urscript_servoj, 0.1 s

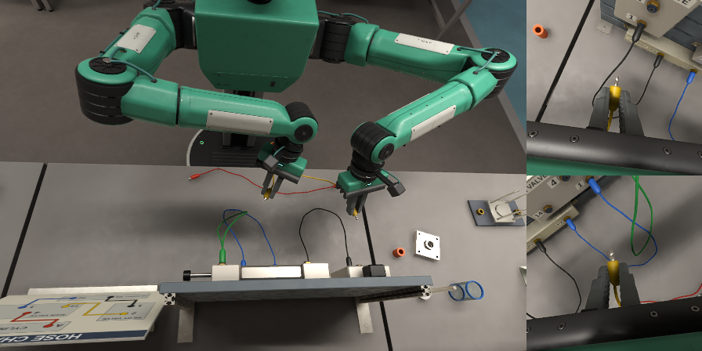R joints 112 8 -99 104 -94 93 -60, 533 42 242, 40 -20 -90, -43 -90 1, 13. L joints 120 52 -112 119 -98 79 -99, 578 265 242, 40 11 -91, 26 -96 0, 13. Torso joints 587. Base. Camera 828 -72 939, -44 13 -89, 3 99 13
servoj([1.9470, 0.1382, -1.7300, 1.8112, -1.6331, 1.6157, -1.0557]) # right
rq_move(226) # right
servoj([2.0889, 0.9131, -1.9553, 2.0688, -1.7119, 1.3751, -1.7274]) # left
rq_move(226) # left
set_torso([0.587])
set_base([0.000, 0.000, 0.0000])

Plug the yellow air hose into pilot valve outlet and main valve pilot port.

servoj([1.8865, 0.1011, -1.7695, 1.7205, -1.7286, 1.5112, -1.2233]) # right
rq_move(255) # right
servoj([2.0776, 0.9180, -1.9507, 2.0316, -1.7079, 1.3514, -1.8070]) # left
rq_move(254) # left
set_base([0.000, 0.000, 0.0002])
